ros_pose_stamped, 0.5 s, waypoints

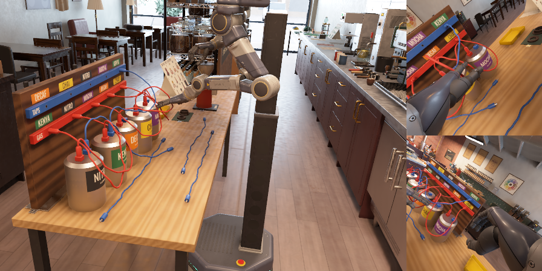R 294 -270 395, 37 31 -88, 78 41 47, 26, tips 15 26 124, 21 67 125, 4 67 125, -13 68 121, -27 70 109. L 296 88 196, 10 -13 -99, -92 36 -14, 52, tips 69 -88 87, 35 -149 89, 6 -161 91, -23 -148 93, -49 -124 82. Base. Camera -80 1625 734, 15 -92 -37, -98 -18 4
right_pose: {position: {x: 0.2937, y: -0.2702, z: 0.3952}, orientation: {x: 0.491, y: 0.835, z: 0.233, w: 0.082}}
right_gripper: {position: 0.0262}
right_thumb: {thumb_x: 0.0148, thumb_y: 0.0262, thumb_z: 0.1243}
right_index: {index_x: 0.0208, index_y: 0.0674, index_z: 0.1253}
right_middle: {middle_x: 0.0040, middle_y: 0.0673, middle_z: 0.1253}
right_ring: {ring_x: -0.0126, ring_y: 0.0682, ring_z: 0.1214}
right_little: {little_x: -0.0274, little_y: 0.0696, little_z: 0.1089}
left_pose: {position: {x: 0.2958, y: 0.0879, z: 0.1965}, orientation: {x: -0.558, y: 0.826, z: -0.082, w: 0.002}}
left_gripper: {position: 0.0521}
left_thumb: {thumb_x: 0.0692, thumb_y: -0.0879, thumb_z: 0.0867}
left_index: {index_x: 0.0350, index_y: -0.1488, index_z: 0.0890}
left_middle: {middle_x: 0.0057, middle_y: -0.1613, middle_z: 0.0913}
left_ring: {ring_x: -0.0231, ring_y: -0.1477, ring_z: 0.0930}
left_little: {little_x: -0.0494, little_y: -0.1236, little_z: 0.0819}
base: {forward: 0.0000, left: 0.0000, turn_left: 0.000}

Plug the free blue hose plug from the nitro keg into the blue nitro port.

right_pose: {position: {x: 0.2938, y: -0.2702, z: 0.3952}, orientation: {x: 0.491, y: 0.835, z: 0.233, w: 0.082}}
right_thumb: {thumb_x: 0.0153, thumb_y: 0.0258, thumb_z: 0.1245}
right_index: {index_x: 0.0210, index_y: 0.0678, index_z: 0.1256}
right_middle: {middle_x: 0.0040, middle_y: 0.0677, middle_z: 0.1253}
right_ring: {ring_x: -0.0127, ring_y: 0.0684, ring_z: 0.1211}
right_little: {little_x: -0.0282, little_y: 0.0693, little_z: 0.1096}
left_pose: {position: {x: 0.2729, y: 0.0916, z: 0.2108}, orientation: {x: -0.552, y: 0.828, z: 0.047, w: -0.083}}
left_gripper: {position: 0.0492}
left_thumb: {thumb_x: 0.0692, thumb_y: -0.0882, thumb_z: 0.0867}
left_index: {index_x: 0.0337, index_y: -0.1466, index_z: 0.0925}
left_middle: {middle_x: 0.0061, middle_y: -0.1579, middle_z: 0.0969}
left_ring: {ring_x: -0.0232, ring_y: -0.1477, ring_z: 0.0930}
left_little: {little_x: -0.0497, little_y: -0.1236, little_z: 0.0818}
